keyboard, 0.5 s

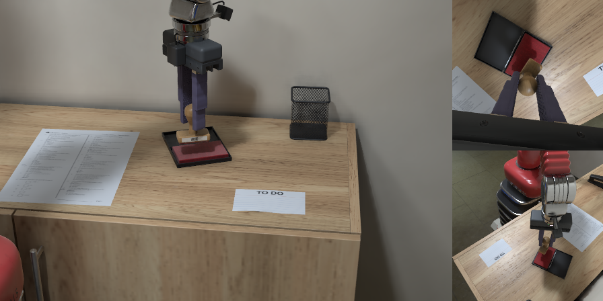R -62 618 1307, 0 100 0, 60 0 -80, 30. Camera 706, 0 46 89, 100 0 0

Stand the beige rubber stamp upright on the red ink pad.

> d5 f1 w7 q2 x29
